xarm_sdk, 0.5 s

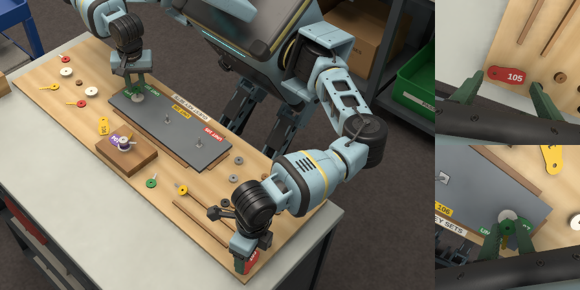R 408 -131 72, 0 0 -100, 74 -67 0, 25. L 571 460 49, -1 0 -100, -97 -22 1, 78. Base. Camera 1026 804 1097, -46 -45 -76, -70 72 0
right.set_servo_cartesian([408.3, -130.5, 72.0, 179.9, 0.2, 47.6])
right.set_gripper_position(193)
left.set_servo_cartesian([570.7, 460.3, 49.1, 179.3, -0.1, -77.0])
left.set_gripper_position(604)
base.move(0.0, 0.0, 0.0)

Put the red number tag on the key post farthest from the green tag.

right.set_servo_cartesian([409.2, -130.0, 60.8, 179.9, 0.2, 47.6])
right.set_gripper_position(117)
left.set_servo_cartesian([572.5, 460.7, 37.2, 179.3, -0.1, -76.5])
